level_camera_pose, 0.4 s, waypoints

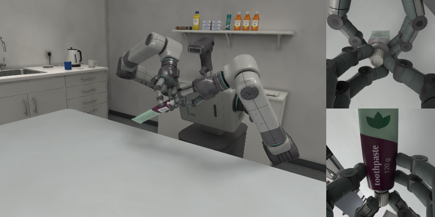R 16 218 780, -6 76 -64, 62 53 57, 29, tips 0 -23 145, 12 24 146, -12 21 146. L 54 200 763, -78 52 35, 62 60 51, 1, tips 0 12 144, 12 -16 147, -12 3 141. Camera 395, 1 28 96, 100 -4 0
R504555445494576436562553557029t500500500i500500500m500500500 L513550441422552535562560551001t500500500i500500500m500500500

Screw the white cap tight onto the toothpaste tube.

R504555445494576436562553558014t500524490i500477491m500482494 L515550440422552535562559552044t500517501i500486499m500460505
